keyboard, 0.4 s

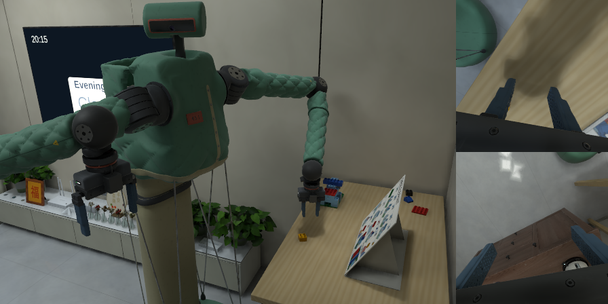R -275 433 759, 0 100 0, 65 0 76, 110. L 332 887 1536, 0 100 1, 100 0 0, 48. Base. Camera 970, -1 35 94, 100 4 0

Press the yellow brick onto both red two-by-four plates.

R> a1 L> a39 f24 s65 q4
